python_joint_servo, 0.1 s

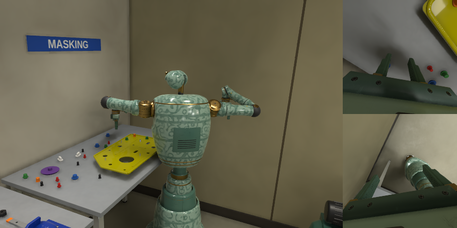R joints 134 100 -104 131 -137 145 -124, 284 -428 242, -1 -1 -100, -98 -18 1, 110. L joints 103 60 -111 79 -109 91 -103, 517 438 97, -1 -2 -100, -100 6 1, 43. Torso joints 335. Base. Camera -1643 418 794, 95 -20 -26, -20 -98 3
right.servo_j([2.336, 1.740, -1.818, 2.288, -2.388, 2.525, -2.157])
right.gripper.move(0.110)
left.servo_j([1.803, 1.044, -1.935, 1.373, -1.910, 1.583, -1.800])
left.gripper.move(0.043)
torso.move(0.335)
base.move(0.000, 0.000, 0.000)

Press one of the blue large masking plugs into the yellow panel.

left.servo_j([1.741, 0.964, -1.923, 1.080, -1.844, 1.568, -1.973])
